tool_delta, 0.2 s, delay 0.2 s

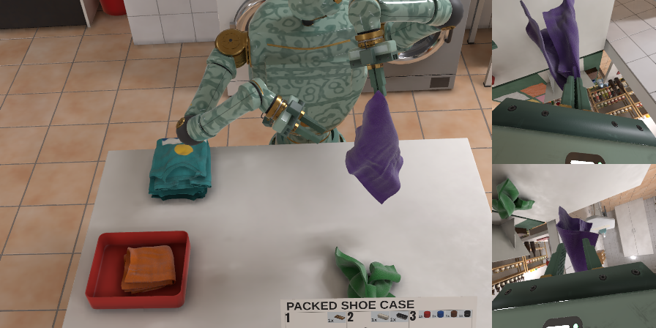R 109 1186 1291, 82 48 -31, 36 0 93, 32. L 260 1022 1253, 16 81 -56, 85 -41 -34, 3. Base. Camera 1455, -5 71 71, 100 8 0

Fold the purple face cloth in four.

R488499504498498499500 L500499499495505491497 B500500500
